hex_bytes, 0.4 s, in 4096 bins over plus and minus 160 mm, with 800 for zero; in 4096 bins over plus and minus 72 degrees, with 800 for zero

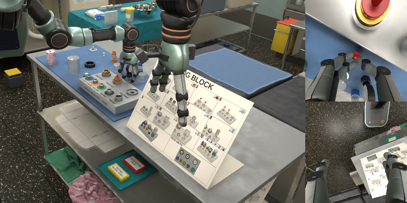R 59 372 633, 0 100 0, -34 0 94, 126, tips 0 -75 146, 12 74 147, -12 74 147. L -76 705 1388, 0 100 0, -92 0 39, 1, tips 0 9 145, 12 -14 147, -12 -4 145. Base. Camera 736, 3 51 86, 100 -6 0

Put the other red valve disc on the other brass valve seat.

8008008008008008000008008008008008008008008008008859414B88067F57F2FF7800800800800800800800800800800800800
